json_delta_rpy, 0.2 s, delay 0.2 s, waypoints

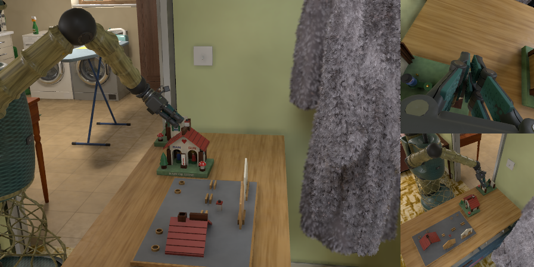R 753 201 908, 73 -10 -68, -14 -99 0, 5. Camera 901 -1570 1469, -3 94 -33, 100 2 -2

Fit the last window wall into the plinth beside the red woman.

{"arm": {"position": {"x": -0.9, "y": 0.0, "z": -12.2}, "rotation": {"roll": 0.0, "pitch": 0.1, "yaw": 0.0}, "grip": 0.00}}
